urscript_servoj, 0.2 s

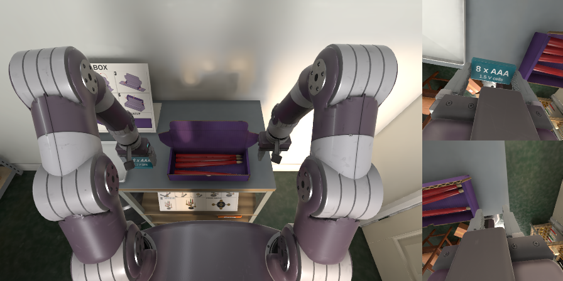R joints 3 30 6 121 1 23 -4, 402 -203 117, 0 1 -100, 0 -100 -1, 40. L joints 11 32 7 121 -2 19 -9, 389 258 99, 0 1 -100, 0 -100 -1, 85. Torso joints 707. Base. Head 0 55. Camera 15 0 772, 57 0 -82, 0 -100 0
servoj([0.0482, 0.5250, 0.1009, 2.1113, 0.0217, 0.3985, -0.0708]) # right
rq_move(146) # right
servoj([0.1997, 0.5542, 0.1283, 2.1187, -0.0391, 0.3350, -0.1601]) # left
rq_move(23) # left
set_torso([0.707])
set_base([0.000, 0.000, 0.0000])
set_head([0.0009, 0.9605])

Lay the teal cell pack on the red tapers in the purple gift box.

servoj([0.0489, 0.5250, 0.1008, 2.1121, 0.0241, 0.3980, -0.0739]) # right
rq_move(144) # right
servoj([0.0206, 0.5537, 0.1393, 2.1144, -0.0090, 0.3311, -0.0121]) # left
rq_move(45) # left
set_head([0.0012, 0.9618])
